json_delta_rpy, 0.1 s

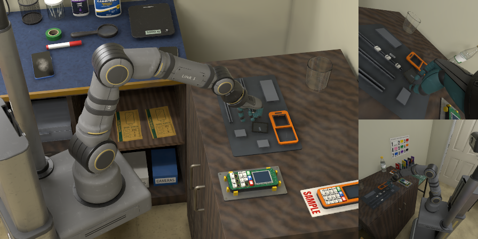R 524 -74 61, 0 12 -99, 91 -41 -5, 8, tips 13 25 105, 13 53 105, 6 37 62. Base. Camera -300 -1044 1305, 37 61 -70, 85 -53 -1

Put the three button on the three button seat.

{"arm": {"position": {"x": 14.0, "y": 16.1, "z": -1.1}, "rotation": {"roll": 0.5, "pitch": -0.7, "yaw": 0.0}}}
